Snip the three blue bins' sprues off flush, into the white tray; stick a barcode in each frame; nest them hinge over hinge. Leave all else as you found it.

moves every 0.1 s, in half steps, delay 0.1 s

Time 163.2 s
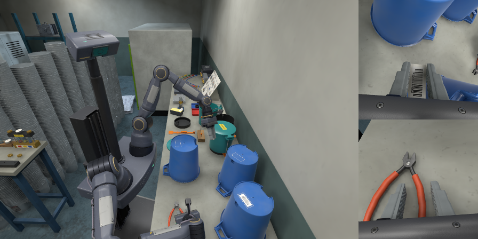C532 R507721374478569569596501529036e447668308 L557666453525581447433475430023e477579502

L533472394503512470500
L532472399504512472500e524504468
L531472401504510472500
L525476417503508476500
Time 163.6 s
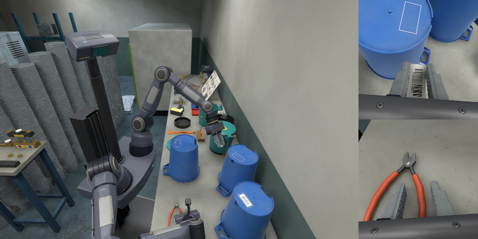C532 R507720374478569569596501529036e447668308 L565660430538576447424493436023e481579494

L514484444501506483500
L507490469501504489500
L503494491
hold
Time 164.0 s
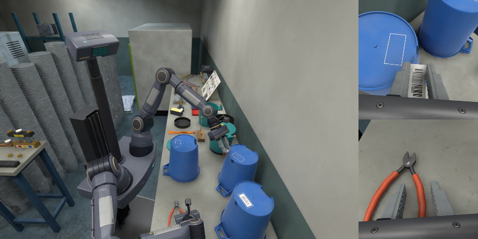C532 R507721374478569569596501529036e447668308 L567658421542573447422500438023e483579490

hold
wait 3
L497500505
hold
hold
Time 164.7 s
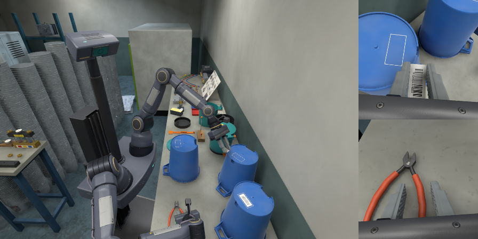C532 R507721374478569569596501529036e447668308 L567658422542573447422500438023e483579490

hold
L504500499
L513500496
L531504491500502500500
L544506487
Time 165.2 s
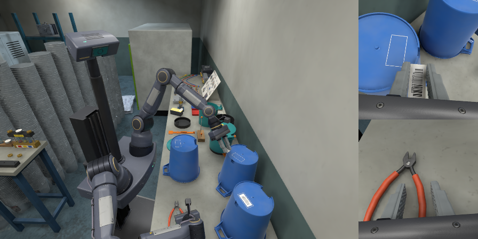C532 R507720374478569569596501529036e447668308 L569658421542574447421500438023e486581489

L551508483499502498500
L555508482498502499500
L547510484
L536514489499502498500
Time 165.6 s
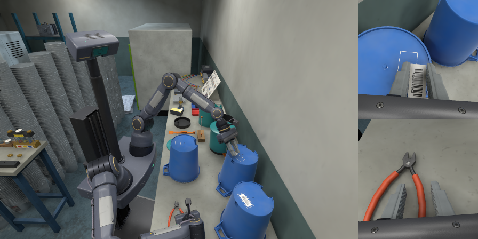C532 R507721374478569569596501529036e447668308 L580660417541573446420500439023e493585485

L523514493
L510512497
hold
L499500502
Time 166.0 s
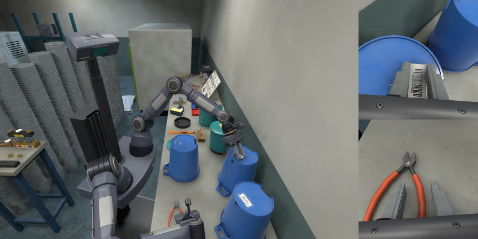C532 R507721374478569569596501529036e447668308 L586663415541573445420500440023e498589482

hold
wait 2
L498500501
L498502501501500502500
L498504501
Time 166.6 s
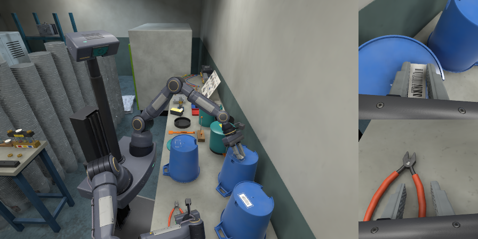C532 R507721374478569569596501529036e447668308 L586664415541573445420500440023e498590482

L499504502
L499504502
L497502503500500500510
L496500501500500500504
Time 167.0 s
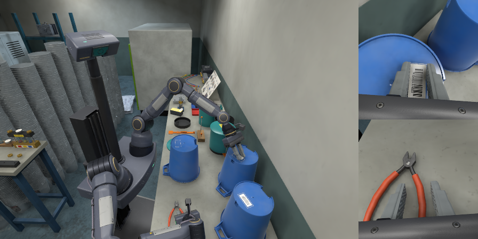C532 R507721374478569569596501529036e447668308 L586665415541573446420500440023e499590482

hold
L499494502
L499490502
L499486502
